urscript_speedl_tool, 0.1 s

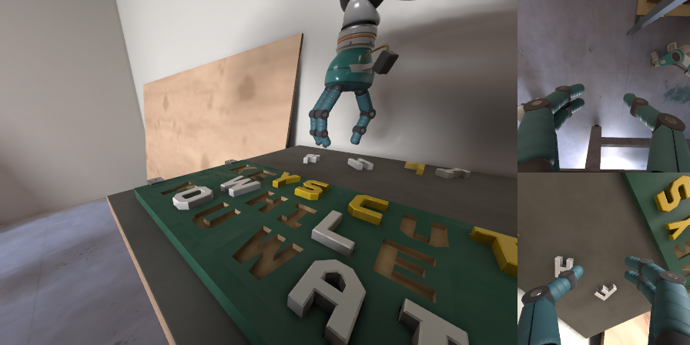R 164 53 353, -1 100 -1, -97 -1 -25, 60, tips 0 -39 146, 12 38 147, -12 38 147. L -547 -21 268, 0 100 1, 70 0 -71, 56, tips 0 37 145, 12 -35 147, -12 -36 146. Base. Camera 131, 0 34 94, 100 0 0

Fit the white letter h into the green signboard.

speedl(in_tool([-0.079, -0.218, 0.041, 0.07, -0.01, 0.52]), a=5) # right
rq_move(133) # right
set_thumb([0.000, 0.000, 0.000]) # right
set_index([0.000, 0.000, 0.000]) # right
set_middle([0.000, 0.000, 0.000]) # right
speedl(in_tool([0.000, 0.000, 0.000, 0.00, 0.00, 0.00]), a=5) # left
rq_move(142) # left
set_thumb([0.000, 0.000, 0.000]) # left
set_index([0.000, 0.000, 0.000]) # left
set_middle([0.000, 0.000, 0.000]) # left
set_base([0.000, 0.000, 0.00])
